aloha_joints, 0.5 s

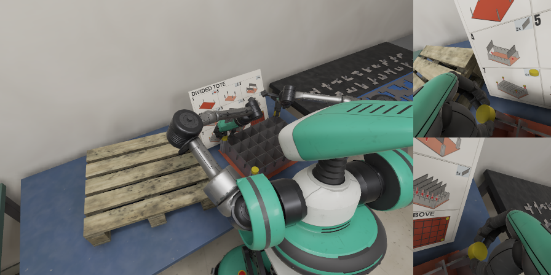R joints 111 43 -98 100 -124 86 -90, 614 -189 112, 3 -3 -100, 86 -51 4, 22, tips 15 27 124, 24 64 125, 6 63 125, -10 43 56, -22 42 51. L joints 126 28 -113 107 78 -100 133, 522 127 112, 1 3 -100, -51 -86 -3, 22, tips 15 -27 124, 23 -63 125, 6 -64 125, -10 -43 56, -22 -42 51. Torso joints 166. Base. Camera -158 389 858, 67 -17 -72, -26 -97 -1
[2.194, 0.485, -1.971, 1.862, 1.361, -1.753, 2.323, 0.23, 0.015, -0.027, 0.124, 0.023, -0.063, 0.125, 0.006, -0.064, 0.125, -0.010, -0.043, 0.056, -0.022, -0.042, 0.051, 1.936, 0.758, -1.714, 1.753, -2.166, 1.497, -1.572, 0.23, 0.015, 0.027, 0.124, 0.024, 0.064, 0.125, 0.006, 0.063, 0.125, -0.010, 0.043, 0.056, -0.022, 0.042, 0.051, 0.166, 0.000, 0.000, 0.000]

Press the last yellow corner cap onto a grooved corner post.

[2.195, 0.486, -1.968, 1.859, 1.363, -1.754, 2.319, 0.30, 0.015, -0.023, 0.124, 0.023, -0.068, 0.125, 0.006, -0.068, 0.125, -0.010, -0.043, 0.056, -0.022, -0.042, 0.051, 1.939, 0.759, -1.711, 1.754, -2.163, 1.500, -1.575, 0.30, 0.015, 0.023, 0.124, 0.024, 0.068, 0.125, 0.005, 0.067, 0.125, -0.010, 0.042, 0.056, -0.021, 0.041, 0.051, 0.166, 0.000, 0.000, 0.000]
